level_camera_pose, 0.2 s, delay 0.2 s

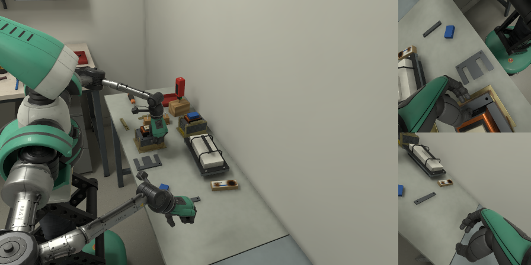R 3 814 617, 0 100 0, 84 0 54, 30, tips 15 25 124, 24 69 126, 6 70 125, -10 40 66, -22 39 59. L -153 925 1187, -25 86 45, -44 -52 74, 17, tips 15 -30 124, 24 -63 125, 6 -63 125, -10 -40 64, -22 -39 58. Base. Camera 1005, 5 59 80, 100 -8 0
R501703404500600500584500554030t500500500i500500500m500500500r500500500l500500500 L462731547475586545456448574017t500500500i500500500m500500500r500500500l500500500 B500500500

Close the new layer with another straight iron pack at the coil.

Rm500499500 L462731546475586545456448574018t500501500m499500500r500500502l500500501
